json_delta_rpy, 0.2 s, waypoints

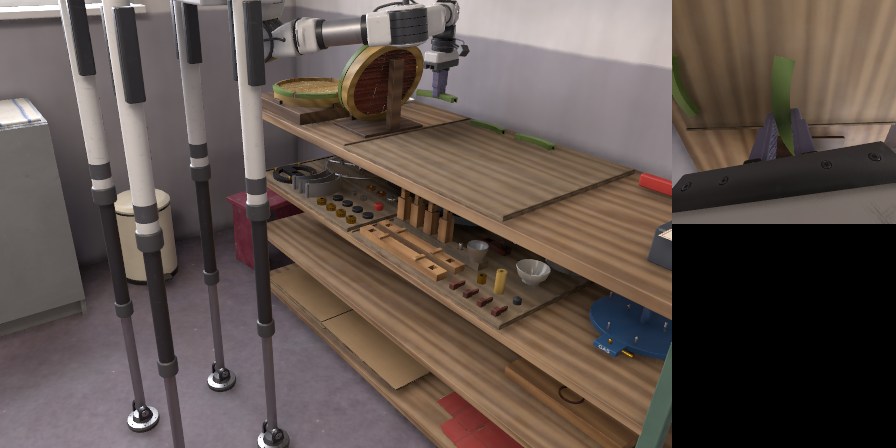R 775 -114 976, 1 0 -100, -99 -14 -1, 19. Base. Camera -509 -1262 1365, 55 71 -44, 79 -61 2

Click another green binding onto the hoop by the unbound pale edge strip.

{"arm": {"position": {"x": -62.0, "y": 12.9, "z": 25.5}, "rotation": {"roll": 0.2, "pitch": 0.7, "yaw": 8.9}, "grip": 0.09}, "base": {"forward": -0.1, "left": 0.3, "turn_left": 0.0}}
